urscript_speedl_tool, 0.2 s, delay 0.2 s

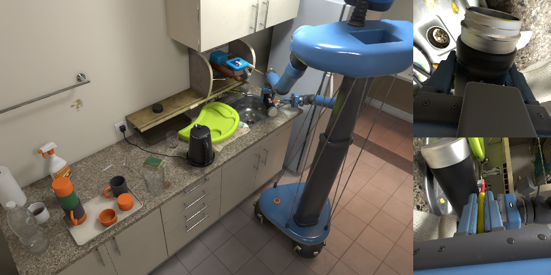R 556 1214 1847, -99 11 9, -11 -99 1, 11. L 473 1273 1944, 0 100 0, 100 0 9, 74. Base. Camera 2167, 0 65 76, 100 0 0

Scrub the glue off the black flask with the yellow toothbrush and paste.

speedl(in_tool([-0.003, 0.000, 0.001, 0.00, 0.00, 0.00]), a=5) # right
rq_move(253) # right
speedl(in_tool([0.000, 0.000, 0.000, 0.00, 0.00, 0.00]), a=5) # left
rq_move(82) # left
set_base([0.002, 0.000, 0.00])
